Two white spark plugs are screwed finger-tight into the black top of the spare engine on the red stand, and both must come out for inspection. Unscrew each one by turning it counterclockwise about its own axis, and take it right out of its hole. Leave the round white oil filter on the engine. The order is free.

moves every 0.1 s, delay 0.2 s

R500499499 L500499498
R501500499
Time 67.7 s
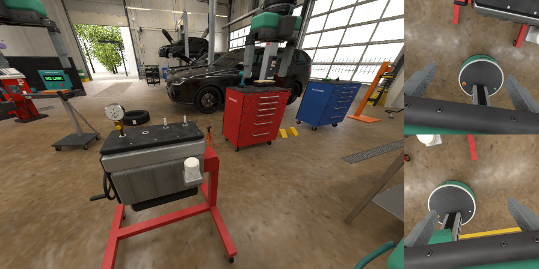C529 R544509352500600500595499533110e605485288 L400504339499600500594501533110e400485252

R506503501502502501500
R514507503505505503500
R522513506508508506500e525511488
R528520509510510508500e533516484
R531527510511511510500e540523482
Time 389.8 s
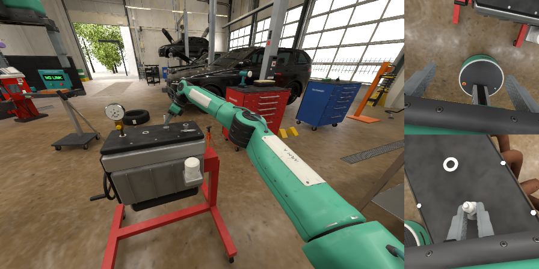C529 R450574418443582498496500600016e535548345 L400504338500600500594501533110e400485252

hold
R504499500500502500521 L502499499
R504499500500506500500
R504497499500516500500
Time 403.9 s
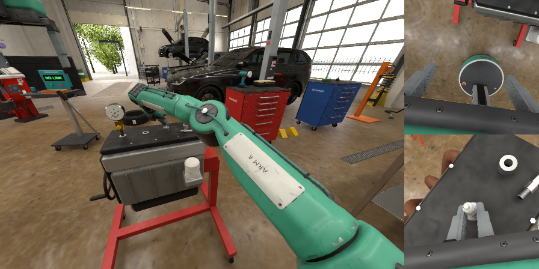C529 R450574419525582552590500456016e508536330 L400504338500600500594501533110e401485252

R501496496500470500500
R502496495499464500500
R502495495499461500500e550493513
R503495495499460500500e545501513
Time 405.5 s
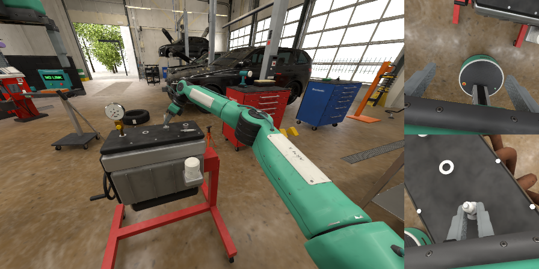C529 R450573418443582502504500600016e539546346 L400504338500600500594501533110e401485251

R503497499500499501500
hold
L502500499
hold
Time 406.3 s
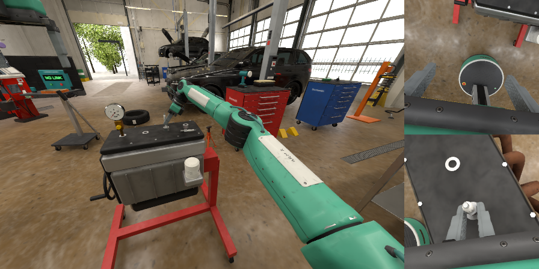C529 R450573418443582497495500600028e533547345 L400504338500600500594501533110e401485252

R504497497500531500500e539487503
R503496496500540500500e531479499
R501496495500545500500e515471494
R500498496500547500500e497468490
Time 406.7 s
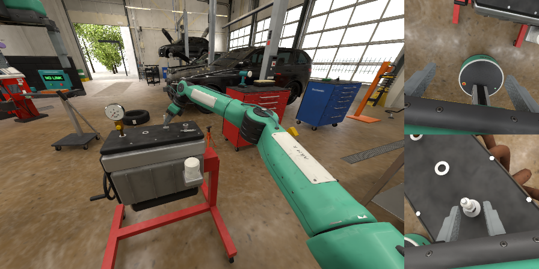C529 R451573418445582513523500597037e547543347 L400504338499600500594501533110e400485251

R499499497500548500500e479469487 L499499499
R498499498500551500500
R498500498500553500500e446482483
R498501500500554500500
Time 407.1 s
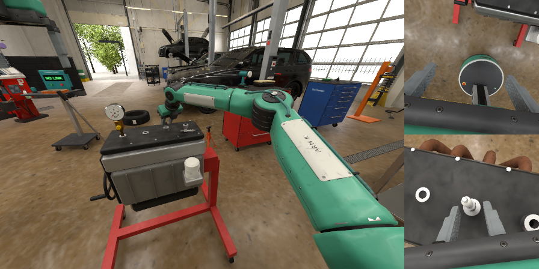C529 R451572418465582545579500561037e548530343 L400504338499600500594501533110e400485252

R499501501500552500500
R500503502500544500500
R501503501500534500463
R502502500500521500500
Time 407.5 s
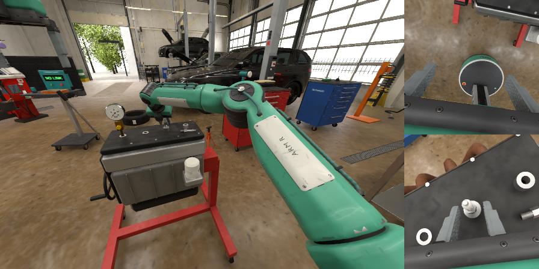C529 R450573418506582557599500489037e524527336 L400504338499600500594501533110e401485252

R502501498500510500500
R503500498500502500500
R502499498500496500500
R501498498500487500500
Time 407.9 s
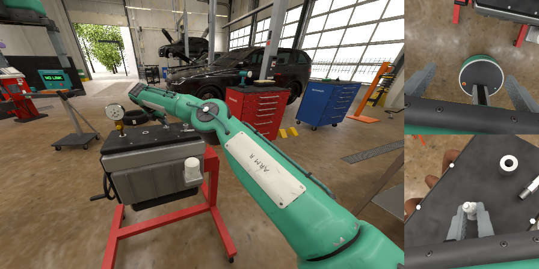C529 R450574419525582552590500456016e508536330 L400504338500600500594501533110e401485252

R501497497500478500500
R501496496500470500500
R502496496499465500500
R502495496499462500500 L502499498
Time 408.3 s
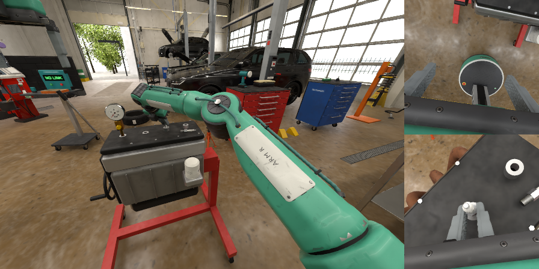C529 R450574419516582556596500473016e517531334 L400504338500600500594501533110e401485252

R503495495500462500500
R503494496500462500500e538508512
R503494496500462500500e531512510 L501498497
R503494496500463500500
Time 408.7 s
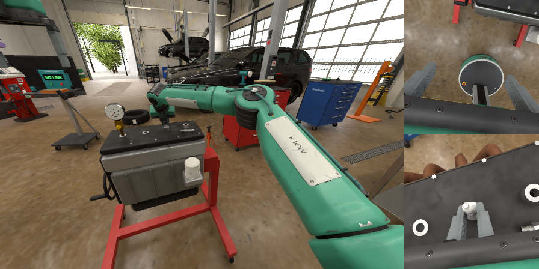C529 R450574418485582556597500526016e539528340 L400504338500600499594501533110e401485251

R503494497500463500500
R503494497500467500500
R503495498501473500500
R503495498501483500500
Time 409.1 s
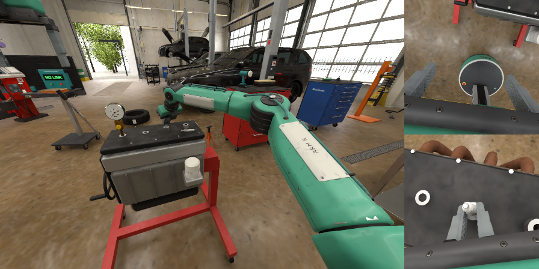C529 R450574418458582539568500573016e550535344 L400504338500600499594501533110e401485251

R503495499500491500500
hold
hold
hold
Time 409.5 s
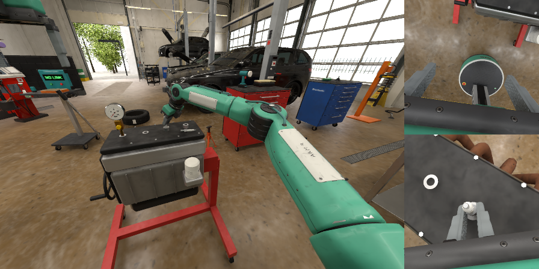C529 R450574418449582526546500589016e550541346 L400503338500600500594501533110e401485251

R504496498500504500521 L502499498
R504497498500510500500
R504498497500522500500e500484496
R502499498500533500500e493475492
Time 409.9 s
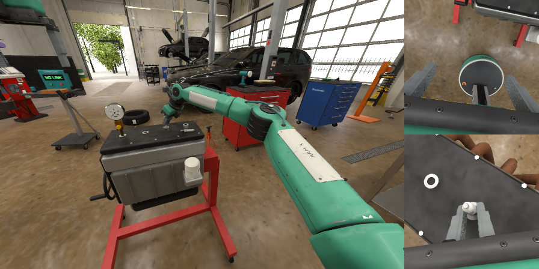C529 R450573418450582526547500588028e550541346 L400504338500600500594501533110e401485251

R500498498500540500500
R499499498500542499500
R499500500500542499500
R500502501500539500463e456492488
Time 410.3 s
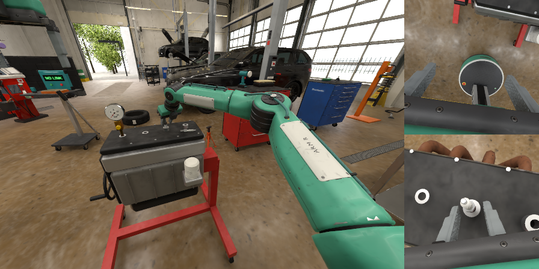C529 R450573418465582545579500561037e548532344 L400503338499600500594501533110e400485252

R500502501501528500500
R501500500501516500500 L501499499
R502500500500505500500
R502500499500497500500
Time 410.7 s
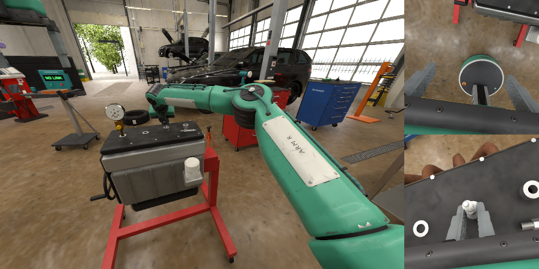C529 R450574418493582557599500512016e534527339 L400504338500600500594501533110e401485252

R502498499500487500500
R502497498500477500500
R503496498500469501500
R503496498500465500500e532514511
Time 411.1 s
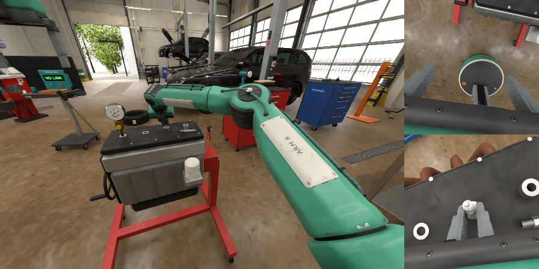C529 R450574418492582557599500515016e535527339 L400504338500600500594501533110e401485252

R503495498500463500500e526517510
R503495498500462500500e519522510
R503494498500462500500e511526509
R503494498501462500500e500526508
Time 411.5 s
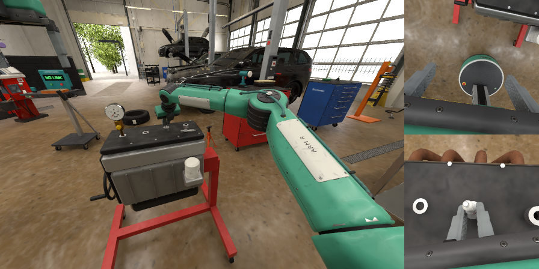C529 R450574418466582546580500560016e548532343 L400504338500600500594501533110e401485251

R503495499501462501500e489525505
R501499500500463501500e473523503
R498501501500467500500
R497501500500473500500
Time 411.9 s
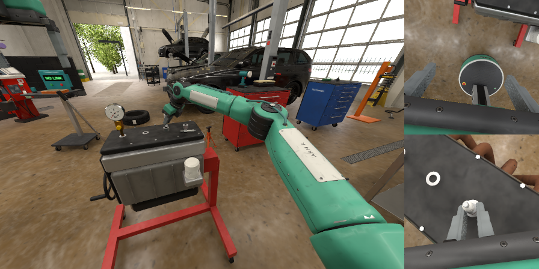C529 R451572418445582517530500595016e546544347 L400503338499600500594501533110e400485252

R498500498500482500500
R500499497501491500500
R502499497501497500500
hold
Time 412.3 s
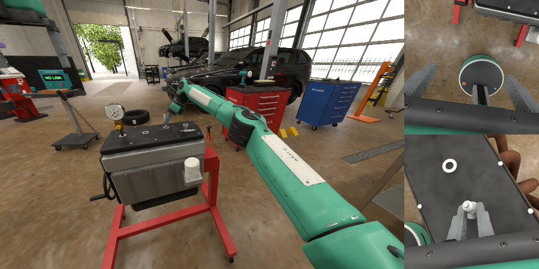C529 R450573419443582498497501600016e534547345 L400504338499600500594501533110e401485252

hold
hold
R501499498
hold
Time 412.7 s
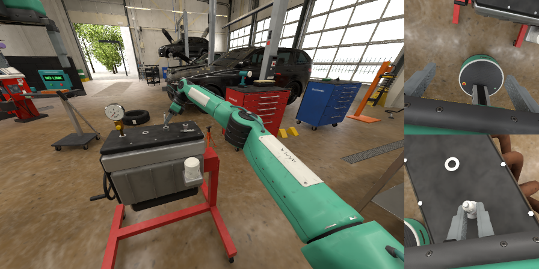C529 R450573419443582497495500600016e533547344 L400504338499600500594501533110e400485252

R501499497
hold
hold
hold
R501498497
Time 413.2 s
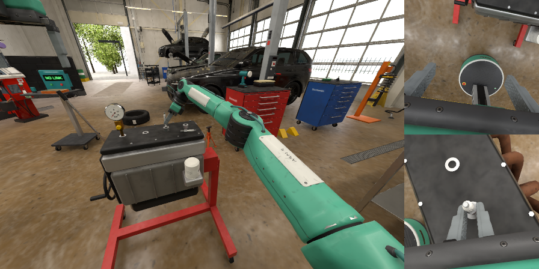C529 R450573418443582497495500600016e533547345 L400504338499600500594501533110e400485252

R501496497
R501491498499501500500
R501487497496505501500
R500485496489515501500
R500486495482524501500
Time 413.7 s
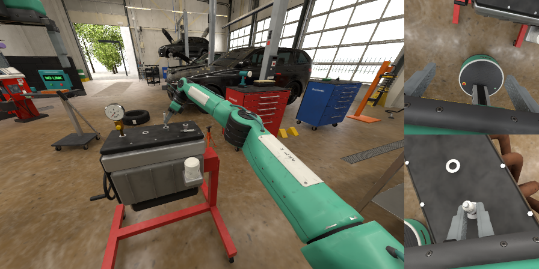C529 R450570418443582496496502600016e532546344 L400504338499600500594501533110e400485252

R497490492474533502500
R495495490469540502500e509500503
R493498487465542502500e512501503
R491497484464542502500e512501504
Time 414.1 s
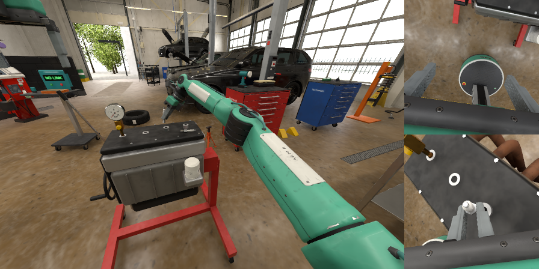C529 R448566416439579495541536584016e534544344 L400503338499600500594501533110e400485252

R489499482463542502500e513503504
R488499481462542501500e510502503
R488499482461541501500e508502502
R488499482460540500500e505501501
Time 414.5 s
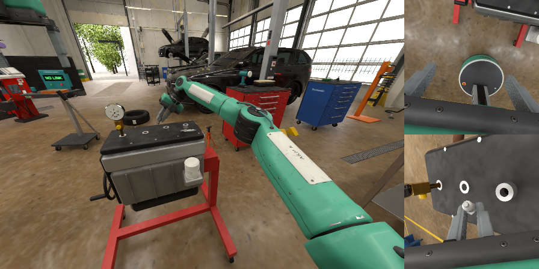C529 R444566410435575493572564527016e540544346 L400503338499600500594501533110e400485252

R490501485460540500500e505502501
R492503487459539500500e505502501
R494508490459538499500
R496512493460536499500
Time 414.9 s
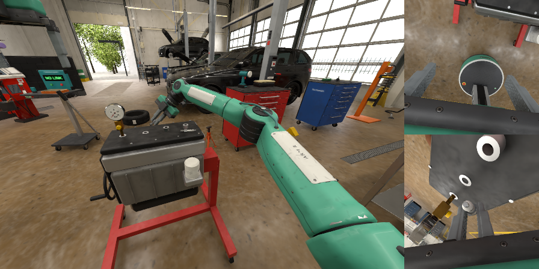C529 R439566404430571491564556447016e544543346 L400503338499600500594501533110e400485252

R498517495465531499500
R500520497472524499500
R501519498482515499500
R501518498491507500500e500509502
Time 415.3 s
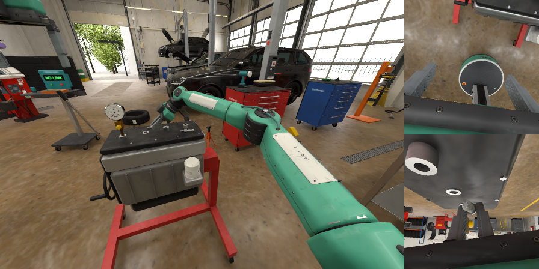C529 R437573402426567488526512404016e547546347 L400503338499600500594501533110e400485252

R501515498
R500510499500501500500
R501505499
R501502499
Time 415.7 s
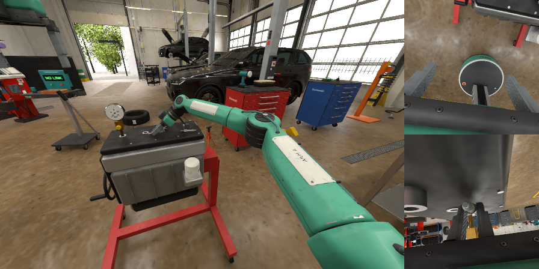C529 R437580401425565487517500401016e549549348 L400504338499600500594501533110e400485252

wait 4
R500499499
hold
R500500499
hold
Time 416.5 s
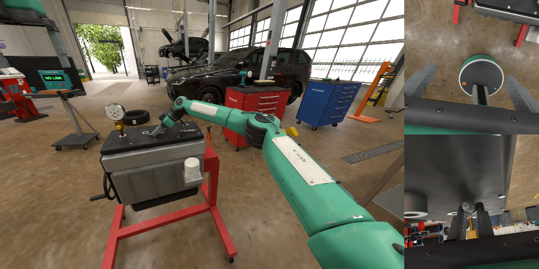C529 R437582402425566488516500401016e549550348 L400504338499600500594501533110e400485252

R500499499
hold
R500500499500500500521
hold
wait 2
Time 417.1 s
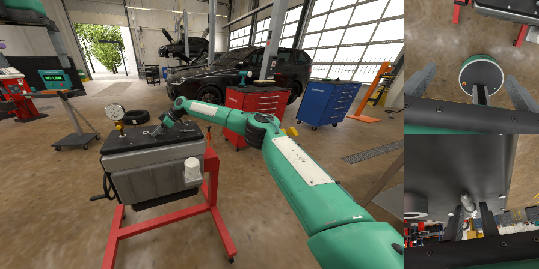C529 R437582402425565488516500401035e549550348 L400504338499600500594501533110e400485252

hold
hold
R501498499
R501496499
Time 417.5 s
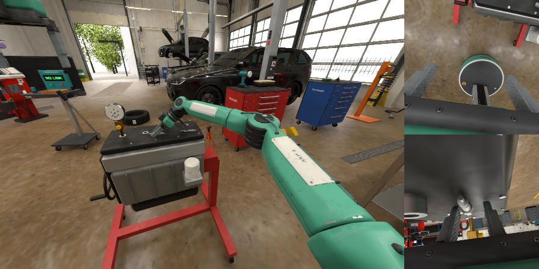C529 R437582402425565488516500401037e549550348 L400504338499600500594501533110e400485252

R501492499
R501487498
R504480496
R509473495500500500505
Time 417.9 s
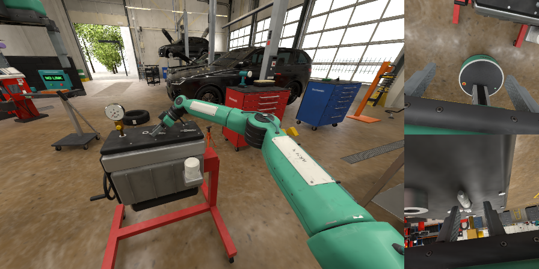C529 R437579402425565488516500401037e549549348 L400504338499600500594501533110e400485252

R517468492e515483497
R524466488500500500533e524480496
R532464484
R538464481500500500540
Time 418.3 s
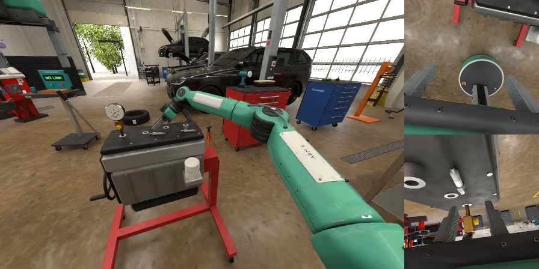C529 R442569399425565488516500401052e553544347 L400504338500600500594501533110e400485252

R541464480500500500531
R541465479500499500515
R537468480e533485489
R532472483
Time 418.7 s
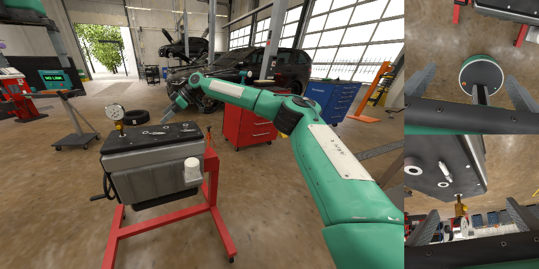C529 R457554392425565489516501401110e570536345 L400503338499600500594501533110e400485252

R525478487
R517484491
R509490494
R504495496
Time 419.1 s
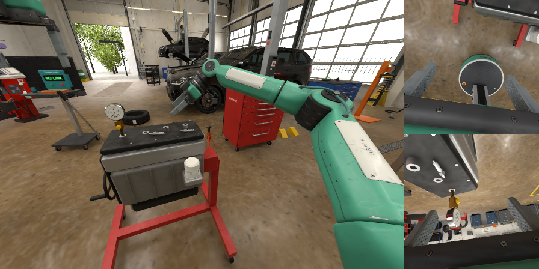C529 R470543386425565488516500401110e584530341 L400503338499600500594501533110e400485252

R501498498
hold
hold
hold
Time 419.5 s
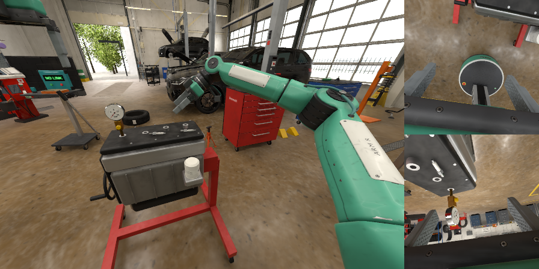C529 R472541385425565488516500401110e586530340 L400503339499600500594501533110e400485252

hold
hold
hold
hold
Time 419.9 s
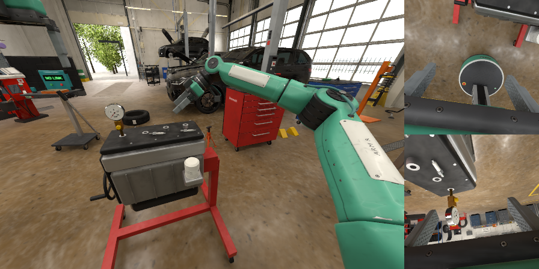C529 R472541385425565488516500401110e586530340 L400503338499600500594501533110e400485252

hold
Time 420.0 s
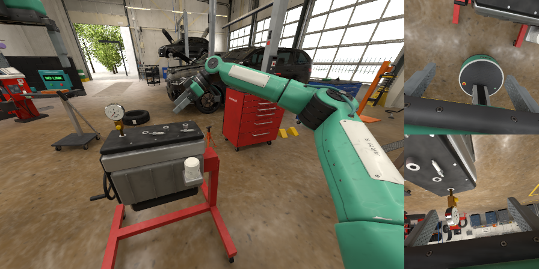C529 R472542385425565488516500401110e586530340 L400503338499600500594501533110e400485252

hold
hold
hold
hold
R500499498
done
